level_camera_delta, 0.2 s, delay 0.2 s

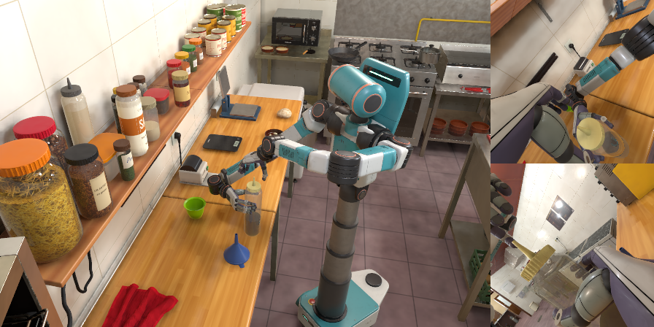R 35 1149 1390, 99 0 -12, -12 -2 -99, 66, tips 16 7 123, 21 90 123, 4 85 123, -12 86 119, -28 88 105. L 35 1010 1395, 0 100 0, 77 0 -64, 81, tips 15 1 122, 21 -95 122, 4 -96 123, -12 -96 120, -28 -95 102. Camera 1347, 0 57 82, 100 0 0

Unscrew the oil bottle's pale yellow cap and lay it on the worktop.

R500500499500500500485t499535492i500482501m501489498r500495500l501502499 L499548499500500500490t500491500i500506501m500504500r500503500l500502501
